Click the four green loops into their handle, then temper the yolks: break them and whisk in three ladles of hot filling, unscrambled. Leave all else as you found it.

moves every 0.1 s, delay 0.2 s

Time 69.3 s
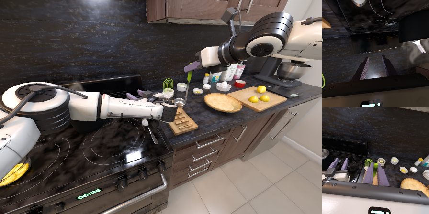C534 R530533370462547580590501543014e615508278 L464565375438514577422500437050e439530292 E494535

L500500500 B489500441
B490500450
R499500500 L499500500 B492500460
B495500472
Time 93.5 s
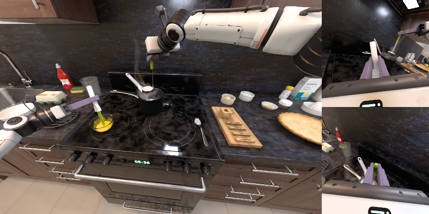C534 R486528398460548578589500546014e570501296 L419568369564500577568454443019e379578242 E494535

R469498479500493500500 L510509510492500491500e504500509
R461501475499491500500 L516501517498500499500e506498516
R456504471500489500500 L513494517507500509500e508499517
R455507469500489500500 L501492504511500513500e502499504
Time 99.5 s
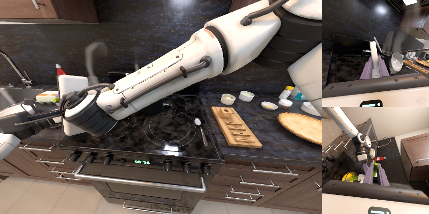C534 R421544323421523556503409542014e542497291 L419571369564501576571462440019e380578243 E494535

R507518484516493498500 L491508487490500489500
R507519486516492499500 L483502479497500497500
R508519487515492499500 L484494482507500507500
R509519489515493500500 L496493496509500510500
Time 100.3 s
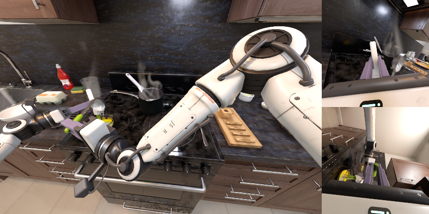C534 R427560311410502544496400495014e543511299 L419572369565500576569456442019e380579243 E494535

hold
hold
hold
R499500500 L494504490495500494500
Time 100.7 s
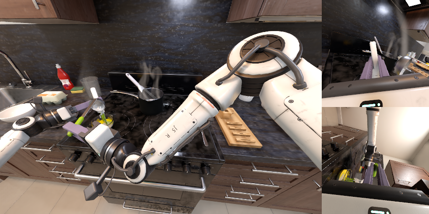C534 R428561310409500542496400491014e543511299 L421572372564500577569456443019e382579246 E494535

R499501501 L489506483493500492500
R500501500501500500500 L494498493504500504500
L504491507513501515500
L510499513501500502500
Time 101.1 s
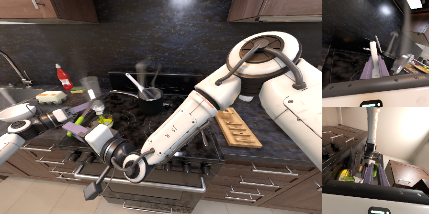C534 R428561310409500542496400491014e543512300 L418573368564501577566449445019e380579242 E494535

R500498500 L510509509487500485500
R499489500 L493504491494500492500e494498491
R500482500 L480494479506500507500e487494479
R500496499 L498493499508500509500e499497500
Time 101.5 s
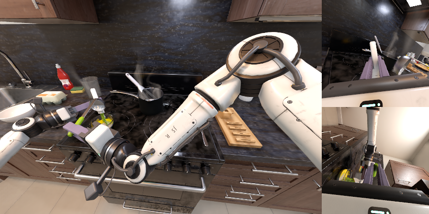C534 R428561310409500542496401491014e543510299 L422573371565500576565447445019e381579243 E494535

R500511500 L521498524502500503500e513502524
R501504502 L510505511494500493500e505502508
R500489500 L487508482490499489500
R499496497 L487498483502500503500
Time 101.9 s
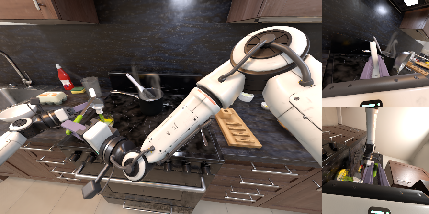C534 R428560310409500542496400491014e543511299 L422572373565500576568455442019e382579245 E494535

R498509501498501500500 L502490504514501516500
R492495515485508501500e494493495 L511498516504500504500
R484469524472514501500e495469484 L512508513488499485500
R483459527467515502500e498463480 L500506498
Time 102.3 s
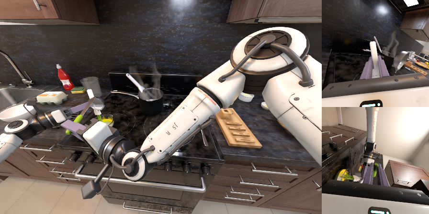C534 R428560310409501542495400492014e544511299 L419571369565501576570461441019e381579243 E494535

R489463532467515504500 L486498483502500502500
R493468539467516506500 L481494479508501511500
R499471546465517510500 L499494500506501508500
R506474551463519513500e503502503 L521498526
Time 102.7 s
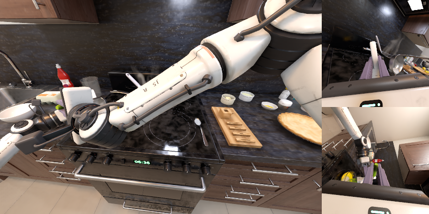C534 R421543325422525557505411546014e542495290 L418572368564500577568452444019e379578240 E494535

R518482558462520517500e512523519 L517503519497500496500
R529494560460521522500 L492508488490499488500
R533503552464519523500 L484504480496499496500e488497479
R532508539471517521500 L497491497512501514500e498497500
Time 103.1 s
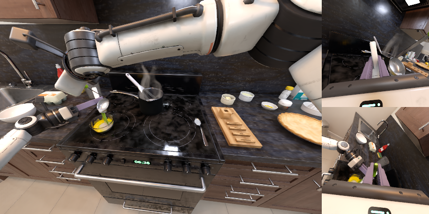C534 R425534348431544558539455580014e546502295 L421572371564500576567451444019e381579243 E494535

R525503526482512515500 L509493512509501510500e506500513
R511490511493505506500 L513506514491500489500
R501492501 L501507499
R498507498 L482497479503500503500
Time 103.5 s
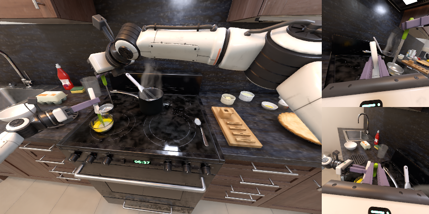C534 R437535363431546555562499579014e553508300 L420571370565501576570460441019e381578244 E494535

R500507499 L489493489508500510500
R501493500 L516496519
R501493501499500500500 L517502519497500497500
R500507501 L493507490490499489500
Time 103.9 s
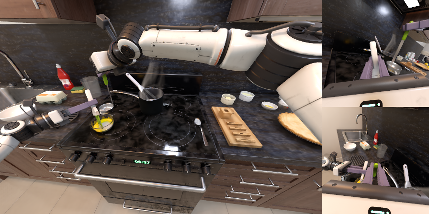C534 R437535364431547556563499578014e554509300 L418572368564500577569456442019e380579241 E494535

R504510502500501500500 L483503480497500496500e489497481
R514501509500504500500 L496492497512501513500e499498500
R524494518500506500500 L501491503512500513500
R528493520500507500500e512493498 L492499490499500498500
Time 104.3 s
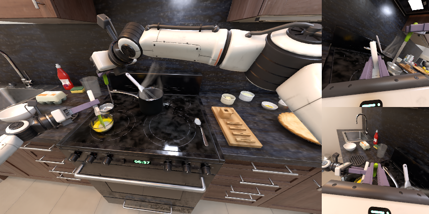C534 R438536365432547556563500578014e555509301 L418573368564501577566449445019e380579241 E494535

R527491519500507500500e512493497 L493507489489500488500
R529489520500508500500e512494497 L508510506487500484500
R533491523500509500500e513496498 L520505521494500492500
R534492524500508500500e513497499 L521496526505500506500
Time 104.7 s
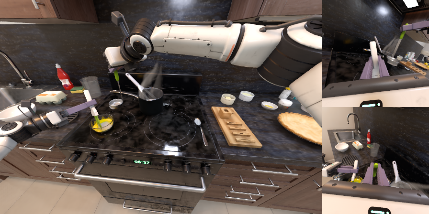C534 R449532373437547562570500571014e560507300 L416572366564501577567451444019e379578240 E494535

R533492522500508500500e512497498 L507490512511500515500
R533493522500508500500e511498498 L490491492513499516500
R532495522500508500500e511499498 L480496478506499507500
R533497521500508500500 L480503475495500494500
